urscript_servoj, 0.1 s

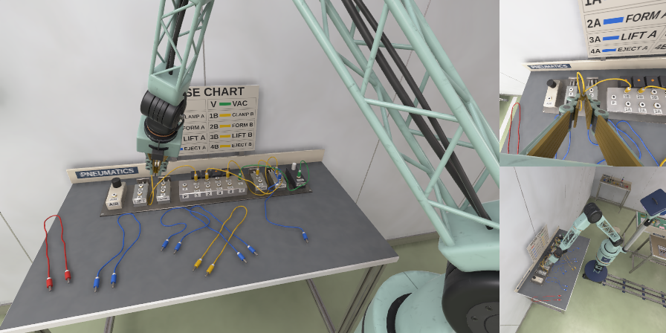R joints 51 41 113 66 -10 -23, 537 -716 175, 19 -48 -86, -97 5 -25, 12. Torso joints 238. Base. Camera 434 107 721, -23 -80 -56, -97 25 5
servoj([0.8967, 0.7165, 1.9676, 1.1572, -0.1661, -0.4019])
rq_move(237)
set_torso([0.238])
set_base([0.000, 0.000, 0.0000])

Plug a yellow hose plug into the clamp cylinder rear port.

servoj([0.8631, 0.7896, 1.9270, 1.1950, -0.3516, -0.4789])
rq_move(254)
